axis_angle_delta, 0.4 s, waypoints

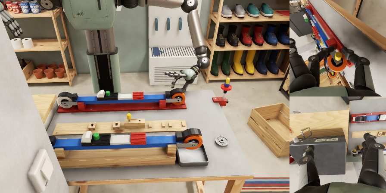R 503 -317 450, 0 0 -100, 0 100 0, 126, tips 0 -75 145, 23 74 147, 0 74 147, -23 74 147. L 391 482 52, 45 -77 -46, 6 53 -84, 18, tips 0 19 145, 23 -102 129, 0 -17 147, -23 -102 129. Base. Camera 1441 266 768, -81 3 -59, 4 100 -2

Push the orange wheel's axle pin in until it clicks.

right position: 0.1 0.0 0.0
left position: 0.2 0.0 -0.1; rotation: -0.33 0.57 -0.75 0.1; gripper: 0.4; thumb: 0.0 -0.6 0.0; index: 0.0 0.0 0.0; middle: 0.0 0.7 0.0; ring: 0.0 0.0 0.0
base: 0.0 0.0 0.0
